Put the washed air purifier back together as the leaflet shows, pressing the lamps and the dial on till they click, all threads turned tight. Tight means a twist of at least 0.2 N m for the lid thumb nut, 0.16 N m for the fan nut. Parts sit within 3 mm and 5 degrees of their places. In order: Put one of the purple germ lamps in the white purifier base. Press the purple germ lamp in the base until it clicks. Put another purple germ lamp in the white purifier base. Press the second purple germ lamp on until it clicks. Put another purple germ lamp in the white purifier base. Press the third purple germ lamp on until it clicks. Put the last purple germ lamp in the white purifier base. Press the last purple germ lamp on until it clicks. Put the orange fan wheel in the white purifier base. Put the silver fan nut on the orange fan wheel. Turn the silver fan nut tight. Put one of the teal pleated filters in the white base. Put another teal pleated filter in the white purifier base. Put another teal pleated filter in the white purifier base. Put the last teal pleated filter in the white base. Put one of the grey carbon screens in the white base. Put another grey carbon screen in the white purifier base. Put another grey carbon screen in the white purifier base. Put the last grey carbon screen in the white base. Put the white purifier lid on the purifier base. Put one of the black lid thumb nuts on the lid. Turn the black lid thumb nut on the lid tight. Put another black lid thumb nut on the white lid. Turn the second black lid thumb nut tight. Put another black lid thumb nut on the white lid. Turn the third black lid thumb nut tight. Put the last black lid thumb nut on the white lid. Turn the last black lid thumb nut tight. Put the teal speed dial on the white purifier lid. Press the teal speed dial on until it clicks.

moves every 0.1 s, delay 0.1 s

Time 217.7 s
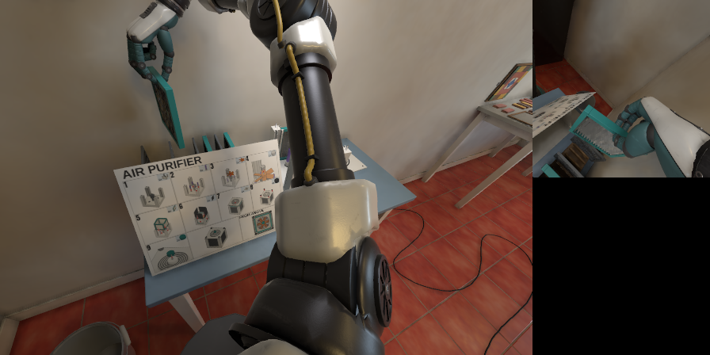C545 R439548379499600499420499440010t516537623i523562624m504562624r490540566l479539560e510510339 E436542

B486478481
B483475478
B481471475
B479468473
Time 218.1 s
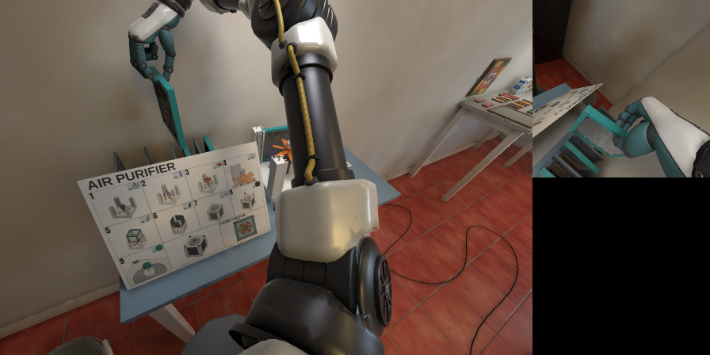C545 R440548379499600499420498440010t516537623i523562624m504562624r490540566l479539560e510511339 E436542

B478466471
B477465469
B476464468
B476464468
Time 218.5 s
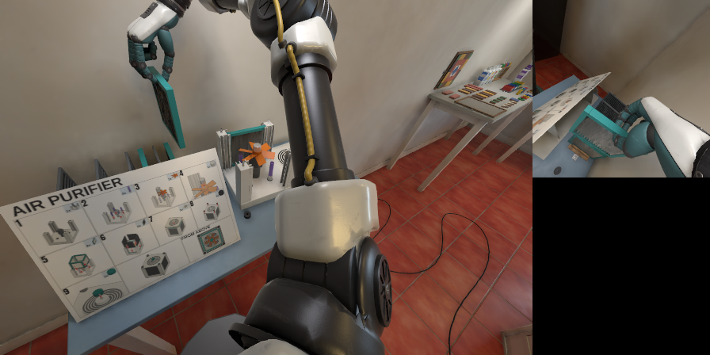C545 R439548379499600499420498440010t516537623i523562624m504562624r490540566l479539560e510510339 E436542

B477464469
B478466470
B478467471
B480469473
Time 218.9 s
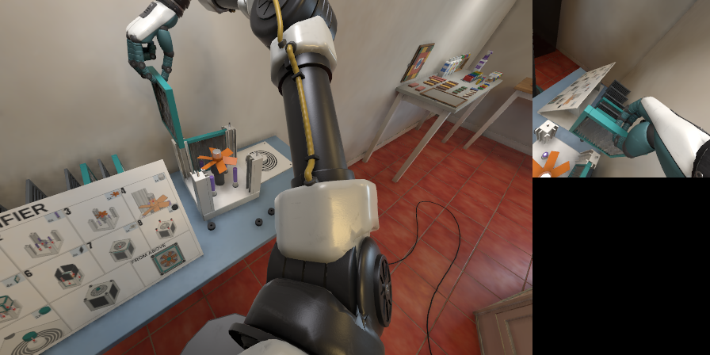C545 R439548378499600499420498440010t516537623i523562624m504562624r490540566l479539560e509510338 E436542

B482472476
B485477479
B488481483
B490485487
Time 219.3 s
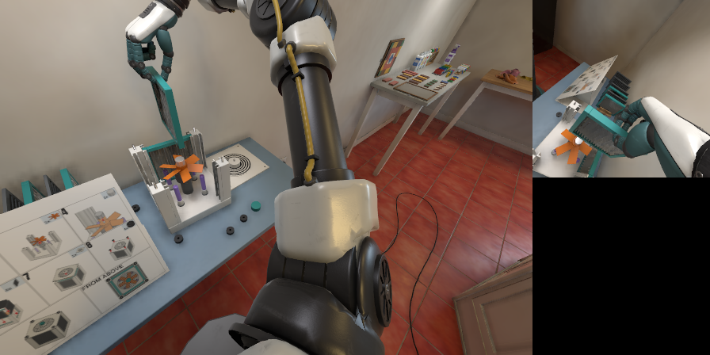C545 R439548378498600499420498440010t516537623i523562624m504562624r490540566l479539560e508510338 E436542

B493489491
B497494495
hold
hold
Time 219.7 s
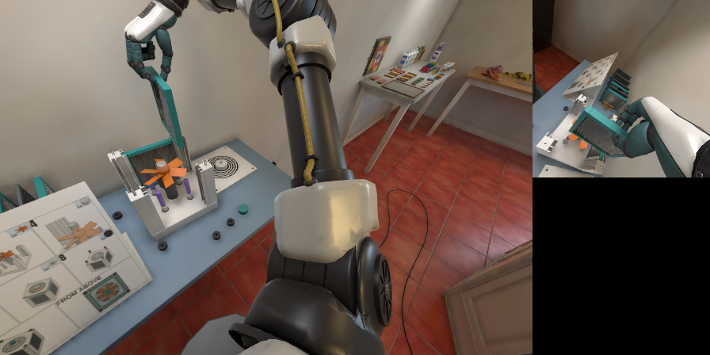C545 R439548378499600499420498440010t516537623i523562624m504562624r490540566l479539560e508510338 E436542

hold
hold
hold
hold
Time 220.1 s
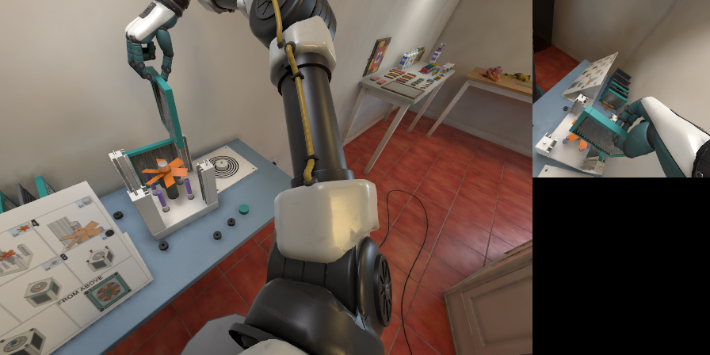C545 R439548379499600499420499440010t516537623i523562624m504562624r490540566l479539560e509510339 E436542

hold
hold
R505503498500498500500
R511510499500495500500
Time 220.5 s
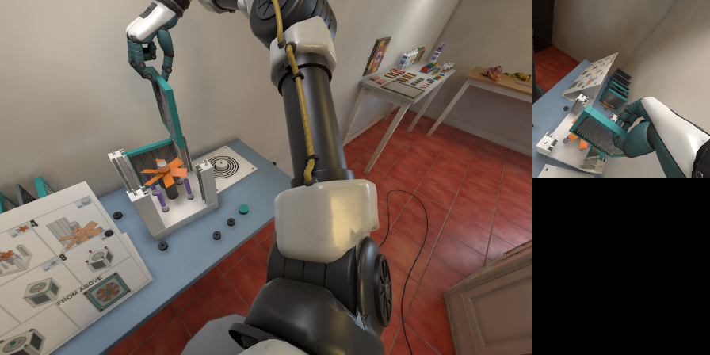C545 R439548379499600499420498440010t516537623i523562624m504562624r490540566l479539560e509510339 E436542

R518519501500493500500
R522524502500492500500
R516522500500494501500
R507516498500497500500
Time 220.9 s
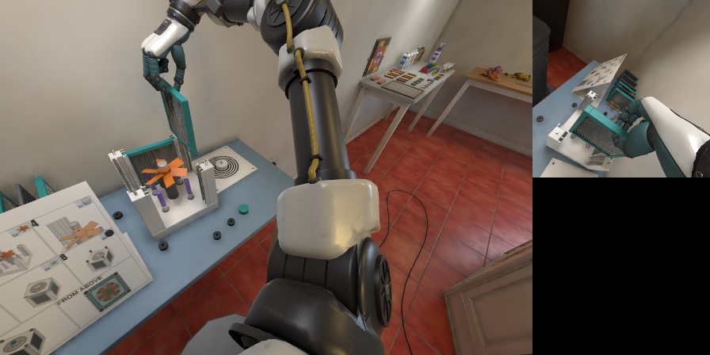C545 R446557380499600499426498433010t516537623i523562624m504562624r490540566l479539560e514514341 E436542

R501508497
hold
hold
hold
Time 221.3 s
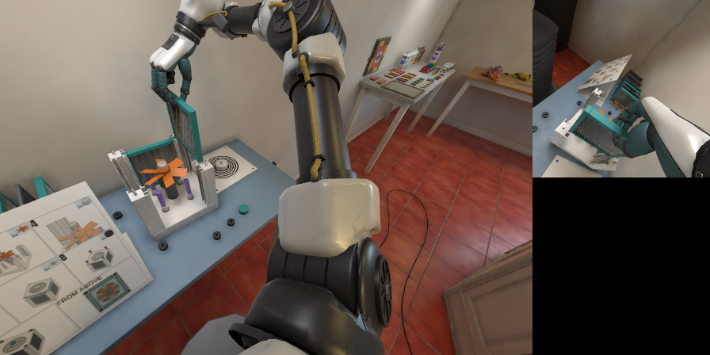C545 R447562380499600498428498431010t516537623i523562624m504562624r490540566l479539560e515515342 E436542

hold
hold
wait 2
R500498499500501500500
hold
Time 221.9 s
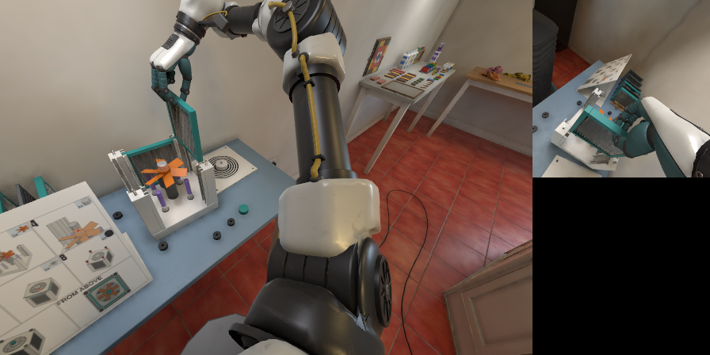C545 R447561380499600498428498431010t516537623i523562624m504562624r490540566l479539560e515515342 E436542

R500499499501501499500
hold
R501498498
hold
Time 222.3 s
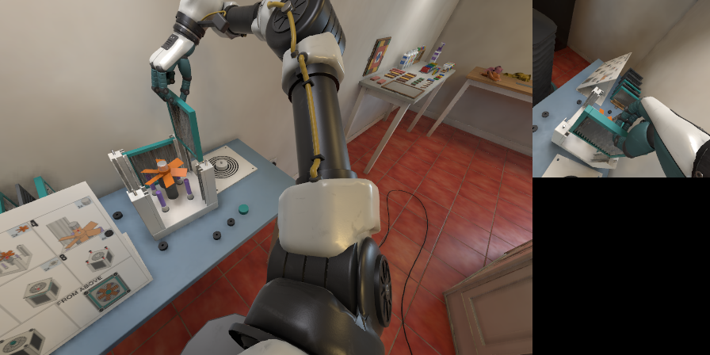C545 R447562380500600499427499432010t516537623i523562624m504562624r490540566l479539560e515515342 E436542

hold
hold
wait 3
R500500498
R500501498
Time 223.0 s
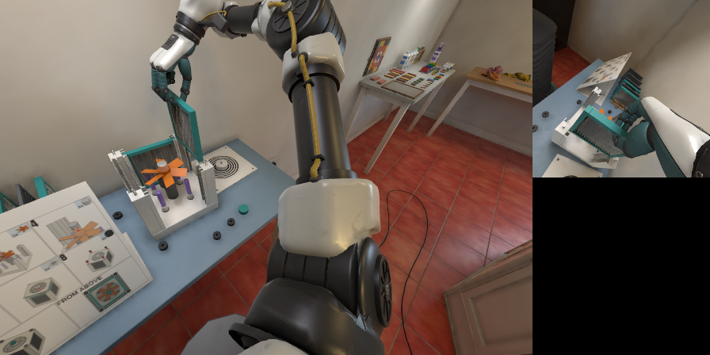C545 R447562380500600499427499432010t516537623i523562624m504562624r490540566l479539560e515515342 E436542

R500501498
R500501498
R501501497
R501501497
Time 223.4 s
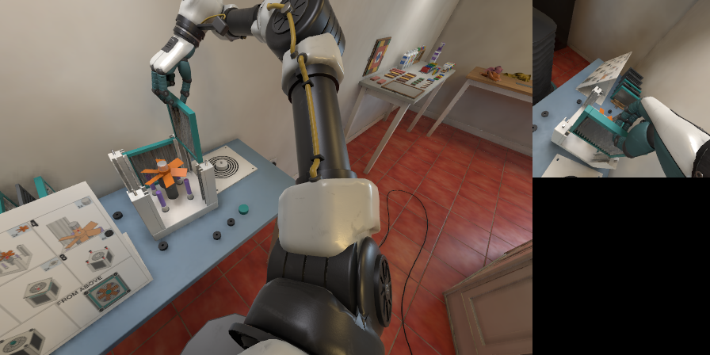C545 R447563380500600499427499432010t516537623i523562624m504562624r490540566l479539560e515515342 E436542

R501501498
R501501499
R501501498
hold
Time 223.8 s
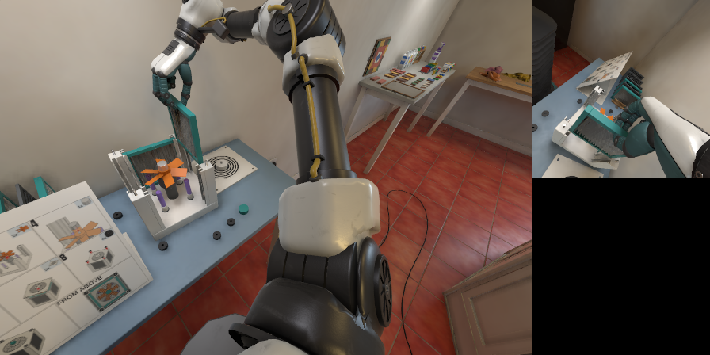C545 R447565380500600499427499432010t516537623i523562624m504562624r490540566l479539560e515516342 E436542

hold
R500498498
hold
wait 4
R501504498
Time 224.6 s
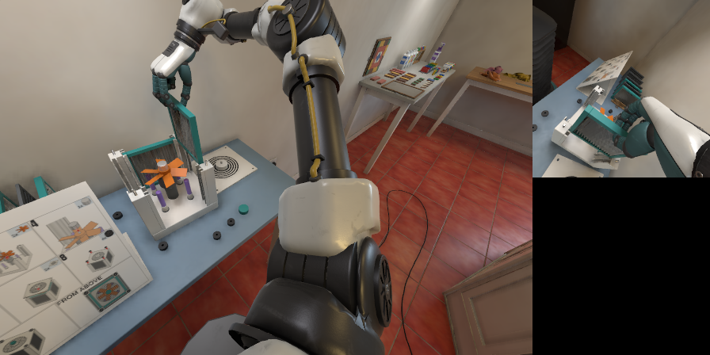C545 R447565380500600499427499432010t516537623i523562624m504562624r490540566l479539560e515516342 E436542

R501512498
R501523498
R501533499
R501539498
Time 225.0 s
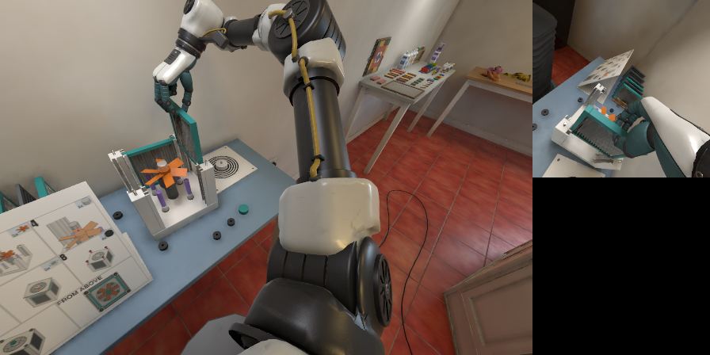C545 R447571380500600499427499432010t516537623i523562624m504562624r490540566l479539560e516518343 E436542

R501540498
R501541498
R500540498
R500533498
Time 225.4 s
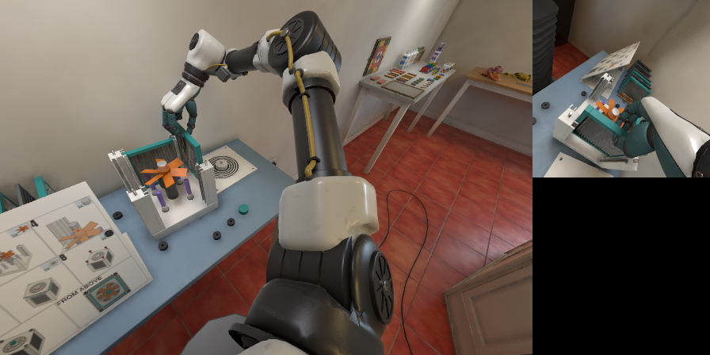C545 R447589380500600499427499432010t516537623i523562624m504562624r490540566l479539560e516524346 E436542

R501525498
R501516498
R500510498
R500504498
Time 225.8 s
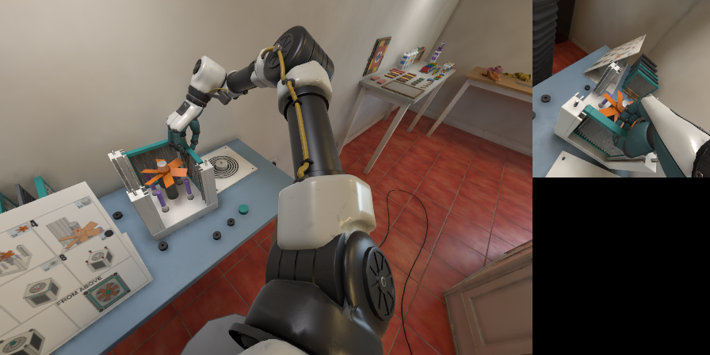C545 R447602380500600499427499432010t516537623i523562624m504562624r490540566l479539560e515528347 E436542

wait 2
Rt500508498i500496499m500497499
Rt500501500i500500501m500499500
Rt500498500i500502500m500502500
R501498498i500502500m500502500
R501494498
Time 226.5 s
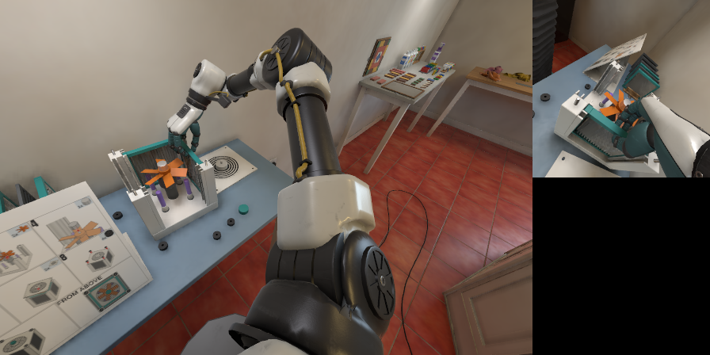C545 R447603380500600499427499432013t516534624i523563624m504563624r490540566l479539560e514528347 E436542

R501487499
R500478499500501500500i500497500m500499500
R500473499500502500500t500497500
R498477502500505500500t500495500i501500500m501501500
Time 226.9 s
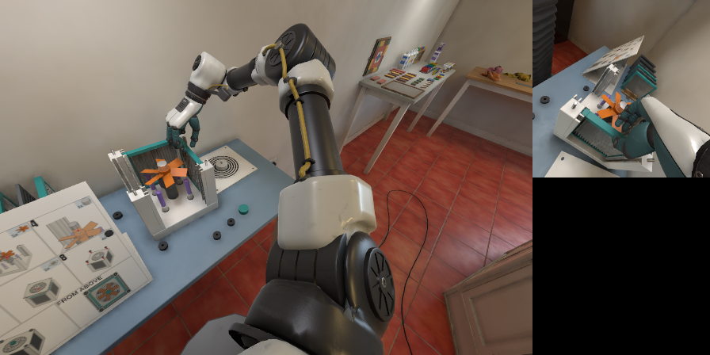C545 R447597380500600499426499432014t516534623i523563624m504563624r490540566l479539560e516527347 E436542

R496486505501508500500t499495501i501502501m502502501
R496493505501507500500i501503501
R497496503500505500500t499498501m501502501
Ri500501500
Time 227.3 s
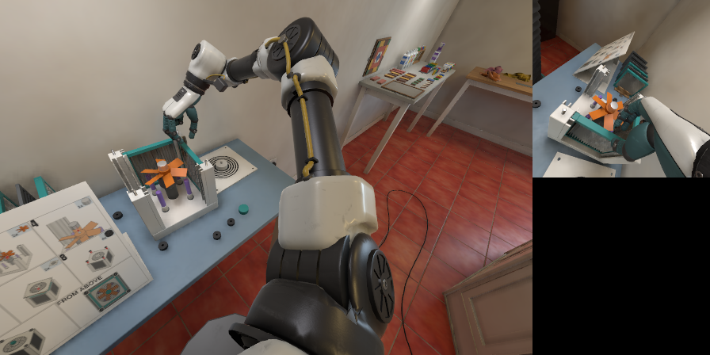C545 R445592382500600500420500440021t515529624i524564625m506565625r490540566l479539560e516525346 E436542

R500498499i500501500
hold
hold
B501502504
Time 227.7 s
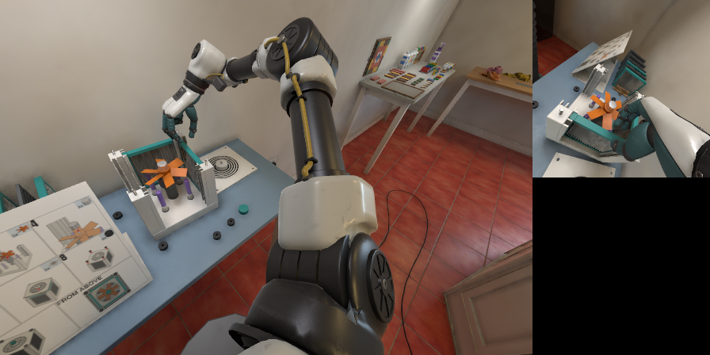C545 R445592383500600499420499441022t515528625i524565625m506566625r490540566l479539560e516525346 E436542

B505508516
B510516533
B514523548
B516529558
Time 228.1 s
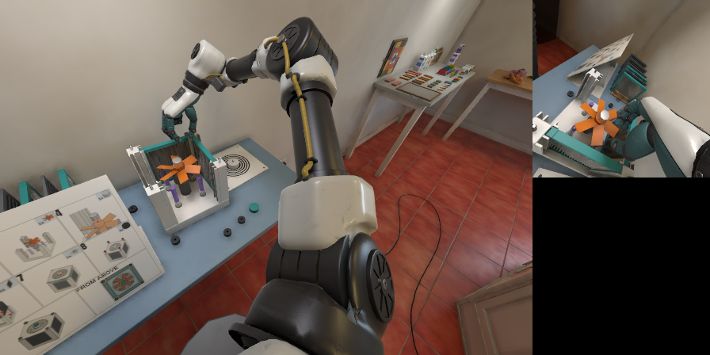C545 R444592382499600499419499441022t515528625i524565625m506566625r490540566l479539560e518525346 E436542

B518533564
B518533566
B516530561
B514525552
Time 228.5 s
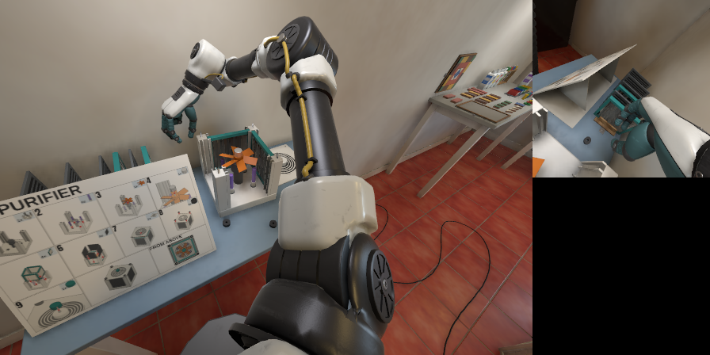C545 R445592383500600499420500441022t515528625i524565625m506566625r490540566l479539560e521525347 E436542

B511518538
B506510522
hold
hold
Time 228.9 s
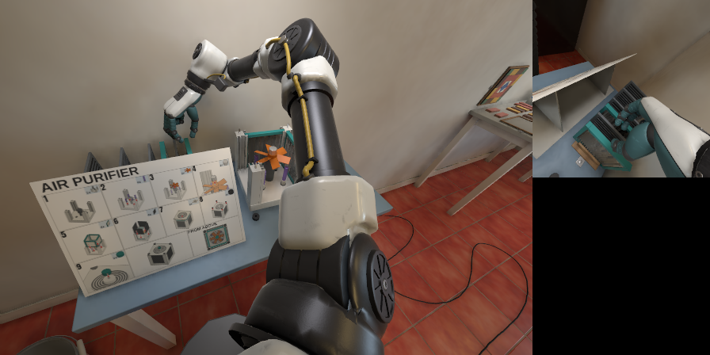C545 R446592383500600499420500441022t515528625i524565625m506566625r490540566l479539560e519525347 E436542

hold
hold
hold
hold
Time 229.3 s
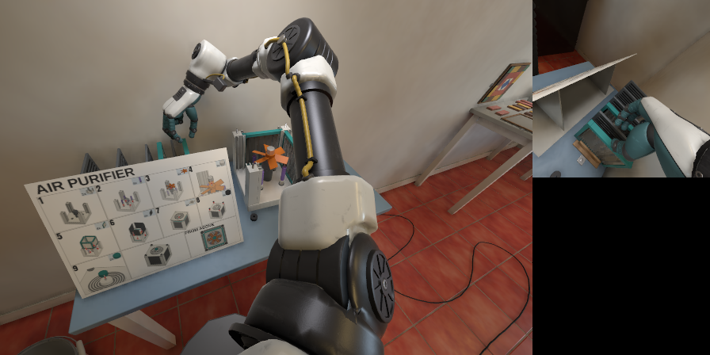C545 R444592383500600499420499441022t515528625i524565625m506566625r490540566l479539560e516525346 E436542

hold
hold
R501499500500502500500
R499500501500504500500
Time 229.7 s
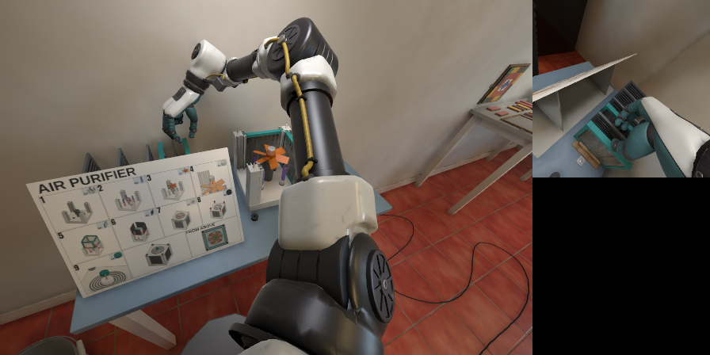C545 R445592383500600499419499441022t515528625i524565625m506566625r490540566l479539560e516525346 E436542

R498503505500508500500
R497507508501511500500
R497510509501512500500
R497511508501511500500
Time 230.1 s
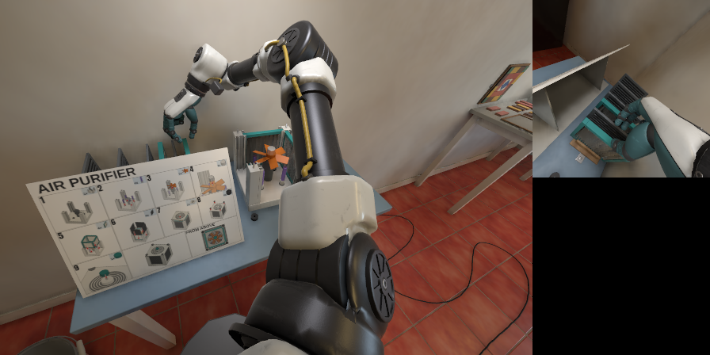C545 R443595386500600500412500452022t515528625i524565625m506566625r490540566l479539560e516526347 E436542

R499511504501507500500
R500509500500503500500
R501505499
hold
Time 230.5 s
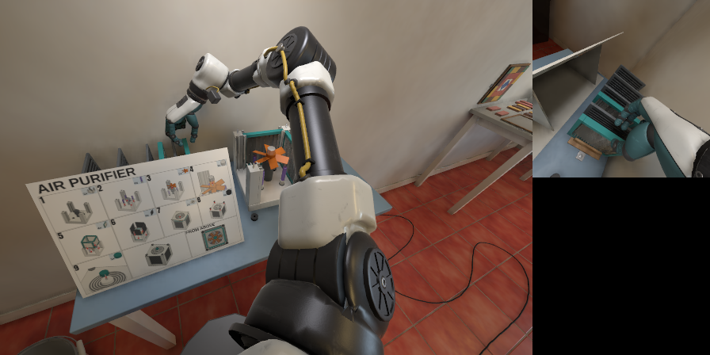C545 R443600388500600500408500460022t515528625i524565625m506566625r490540566l479539560e516528347 E436542

hold
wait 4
R500502497
R500507497
R500515497501501500500
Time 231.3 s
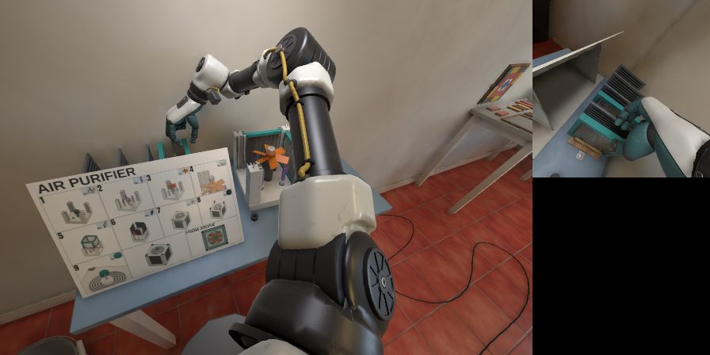C545 R443601388500600500408500460022t515528625i524565625m506566625r490540566l479539560e516528347 E436542

R501519497
R501516498
R501510499
R500504498
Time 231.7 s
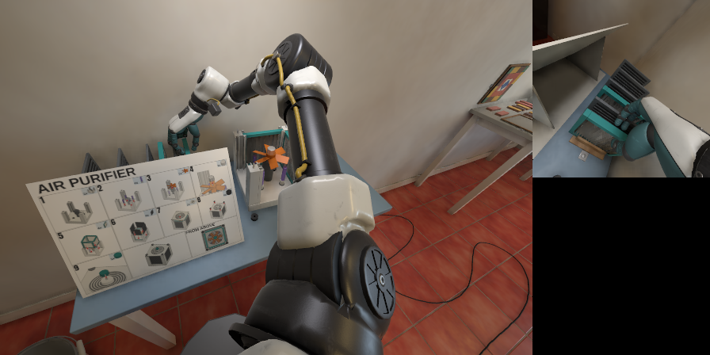C545 R443609388500600500408500461022t515528625i524565625m506566625r490540566l479539560e515531348 E436542

hold
R501498498
hold
Rt501508500i498497500m498496501
Rt502516496i498493498m499493497
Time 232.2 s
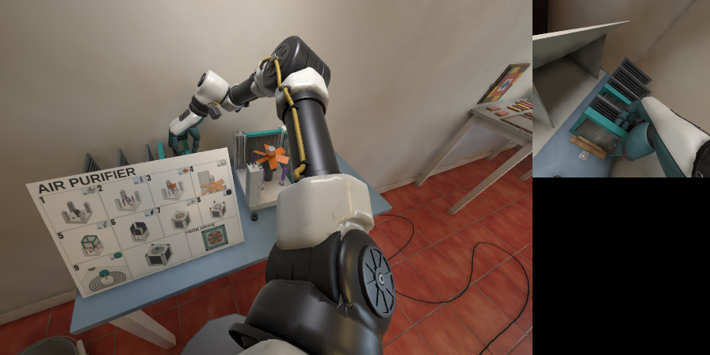C545 R442610388500600501408500461022t515528625i524565625m506566625r490540566l479539560e515531348 E436542

Rt502516495i498493498m499493497
Rt502516494i499493498m500493497
Rt502517494i499493498m499493497
Rt502517493
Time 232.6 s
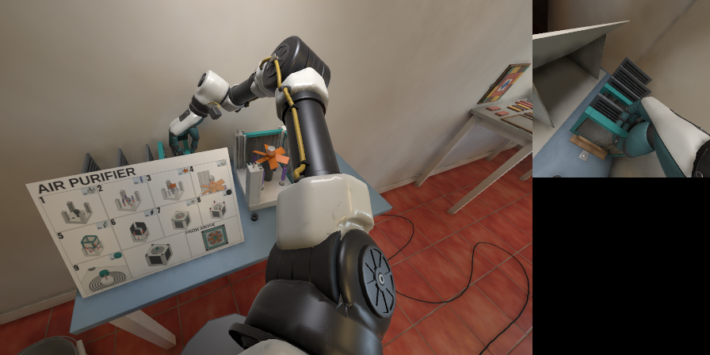C545 R443610388500600501408500461011t516537623i522562625m504562624r490540566l479539560e515531348 E436542

hold
hold
Rt502516493
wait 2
R501491498
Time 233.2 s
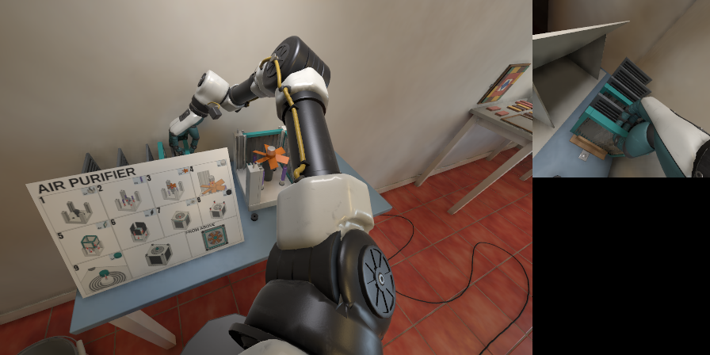C545 R443610388500600501408500460010t516537623i522562625m503562624r490540566l479539560e515531348 E436542

R501482498
R501471498502496500500
R503463497504492500500
R506464495506488500500
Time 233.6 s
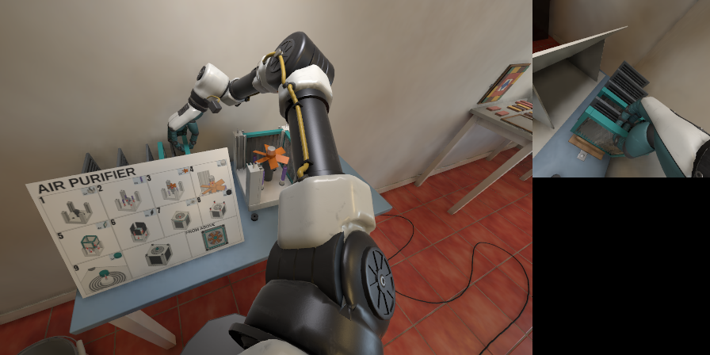C545 R443604388500600502409501458010t516537623i522562625m503562624r490540566l479539560e516529347 E436542

R510471494507484500500
R514478493507482500500
R517483493507482499500
R519486492507483499500
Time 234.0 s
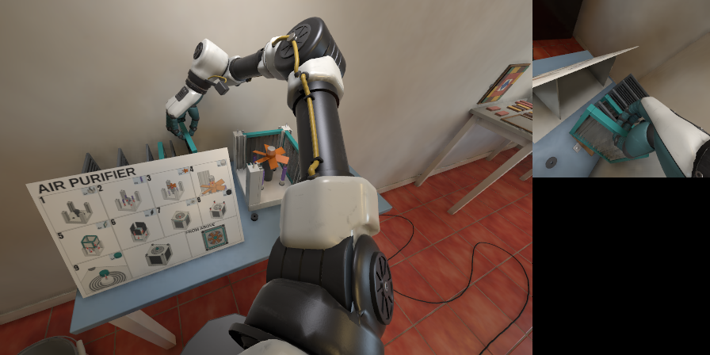C545 R446592387498599511420505440010t516538622i522563625m503562624r490540566l479539560e520524346 E436542

R520488492507483500500
R518490493507482500500
R516491493507482499500
R513491494507482499500
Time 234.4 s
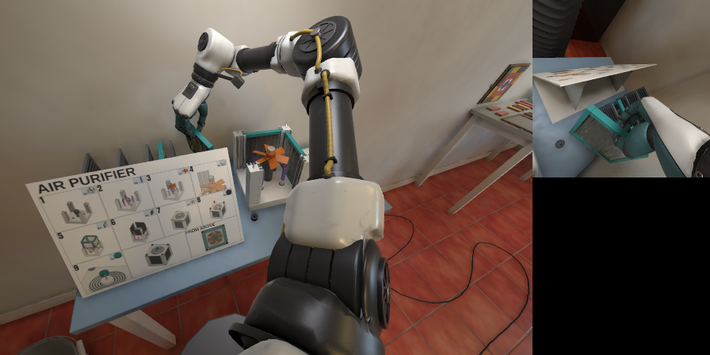C545 R454587385494598521439513422010t516538622i522563625m503562624r490540566l479539560e527523345 E436542

R511490495507482499500
R510490496506483499500
R510490497506483499500
R509490497506482499500
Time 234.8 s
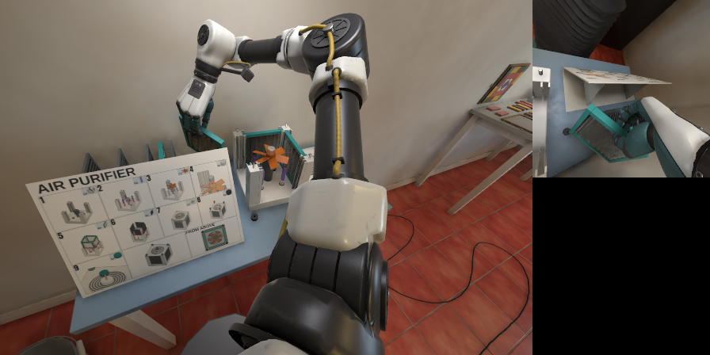C545 R459584383488595529462522410010t516538622i522563625m503562624r490540566l479539560e530522344 E436542

R509490497506482499500
R508490497506482499500
R508491498506482499500
R507490498505482498500
